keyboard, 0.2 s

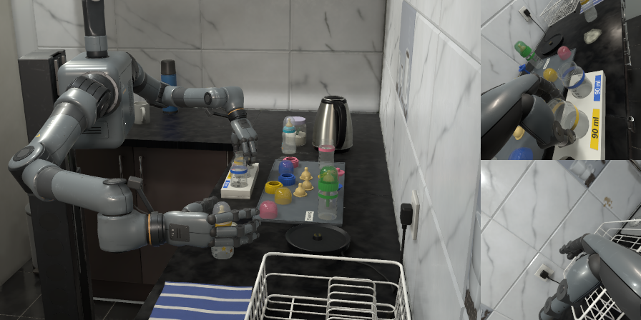R -21 462 1076, 73 -1 68, 68 0 -73, 96, tips 17 -13 122, 29 106 123, 6 107 125, -18 107 121. L 1 639 1914, 0 100 0, -51 0 86, 49, tips 17 -12 123, 26 -78 125, 6 -77 125, -14 -43 56. Base. Camera 727, 0 32 95, 100 1 0

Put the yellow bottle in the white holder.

L> z2 thumb -1 5 0 index 0 -2 0 middle 0 -3 1
